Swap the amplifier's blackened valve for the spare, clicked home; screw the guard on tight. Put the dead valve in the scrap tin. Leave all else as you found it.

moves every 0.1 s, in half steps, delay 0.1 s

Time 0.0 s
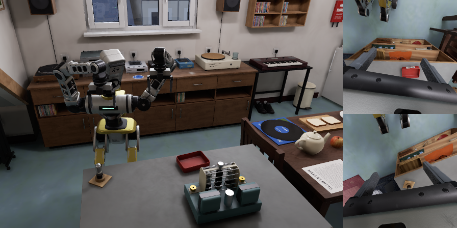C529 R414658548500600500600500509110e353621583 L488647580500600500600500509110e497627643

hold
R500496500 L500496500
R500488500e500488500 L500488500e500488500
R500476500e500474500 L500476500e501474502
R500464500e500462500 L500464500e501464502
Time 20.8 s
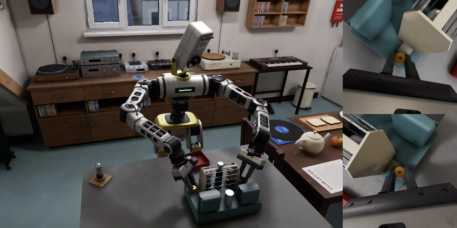C529 R532705451546587480460500408023e455647512 L586705467466587464427500569024e621658556

R498500501500436500500 L504500499500438500500
R498500501501438502500 L504500499500440500500e504504505
R498500501500456500500 L504500499498454501500
R498500501500482500510 L502500499498480501510
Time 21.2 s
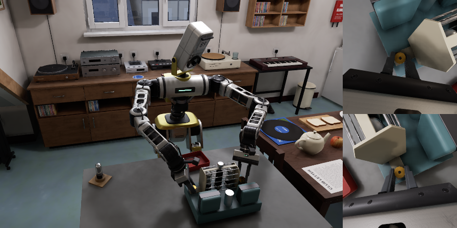C529 R532705451550587503507500400023e467652512 L586705467486587452404500529024e624656559

R498500499500512500500 L502500499500512500508
R499500496500540500500 L498500501502540499500
R499500498500556500500 L496500501500556500500
R500500500500562500500 L496500501500562500500
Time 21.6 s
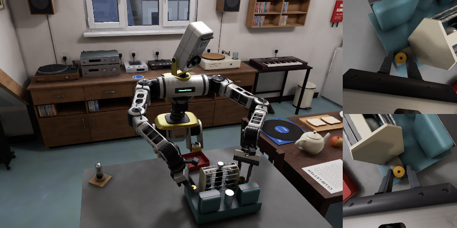C529 R532705451549587495491500400033e465652512 L587705467479587455409500542032e624657559

R499500498499566498500 L498500501500566500500
R499500498501572498500 L496500501500572500500
R499498498502574499500 L499500502500574500500
R500498500500552500500 L499500502498552501500
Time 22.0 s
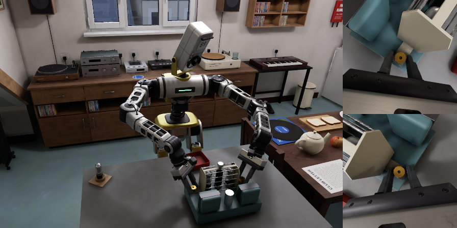C529 R532705451541587472443500418033e455647513 L586706467460587471442500581032e620658555

R500500500499520498467 L498500501498520501468
R500502500502480499500 L502500499499478498500
R500500500502444501500 L501500498501444498500
R501500502500426500500 L503500497500428500500e541508534
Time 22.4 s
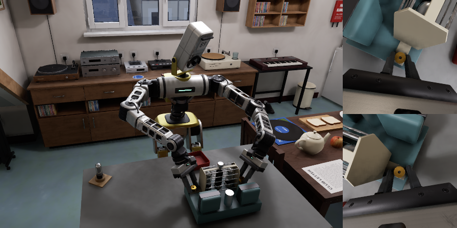C529 R532705451540587471441500419033e455644513 L586706467459587472444500583025e617658553

R503500503499428498500 L503500497498428501500
R500502500500436500500 L503500497498434501500
R500502500498438501500 L501500498500438500500e509500510
R500502500498442501500 L501500498500444500500e496516501
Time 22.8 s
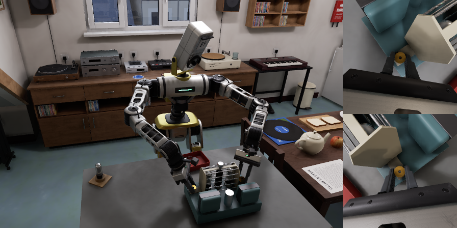C529 R532705451550587495489501401024e460651512 L586706467478587455410500544025e624659559

R500502500500464500500 L502500499498464501500
R500502500498492501510 L502500499500490500510
R499502498499524502508 L499500498500524500508
R499502496501550502500 L496500499500550500500
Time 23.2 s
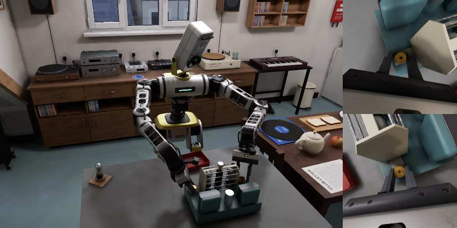C529 R532705451550587504507500400034e470652512 L587705467487587452404501527035e623661559

R499498498499560498500 L501500502500558500500
R500498500499562498500e445474504 L499500502500562500500
R499500498500568500500 L496500501500568500500
R499500498500572500500 L498500501500574500500
